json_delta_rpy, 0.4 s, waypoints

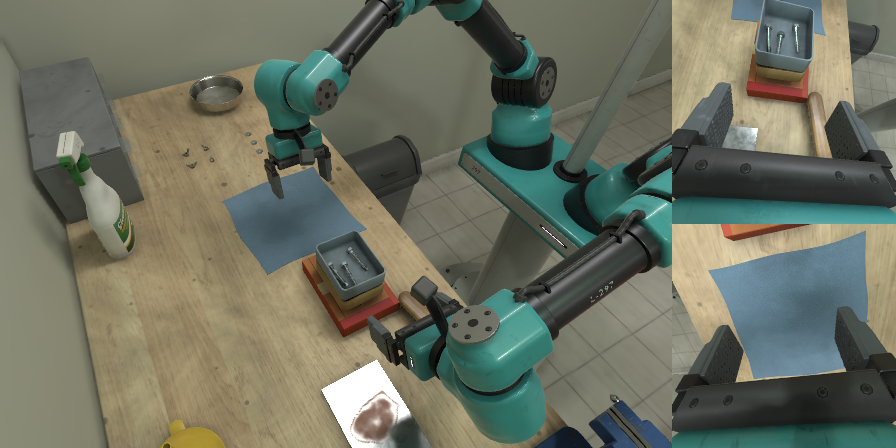R 732 -130 136, 1 29 -96, 100 -2 1, 94. L 740 221 157, -4 -87 -49, -100 4 0, 94. Camera 1002 437 732, -35 -56 -76, -86 51 2

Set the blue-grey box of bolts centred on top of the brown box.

{"done": true}
